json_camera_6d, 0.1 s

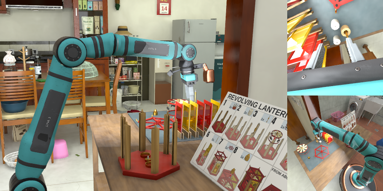R 230 9 1526, 13 96 23, -12 -21 97, 50. Camera 491, 1 -98 -21
{"arm": {"position": [0.230, 0.009, 1.526], "rotation": [-0.983, 0.159, -0.092, -0.125, -0.212, 0.969], "gripper": 0.050}}

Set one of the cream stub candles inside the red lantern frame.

{"arm": {"position": [0.231, 0.044, 1.533], "rotation": [-0.983, 0.163, -0.089, -0.123, -0.212, 0.970], "gripper": 0.050}}
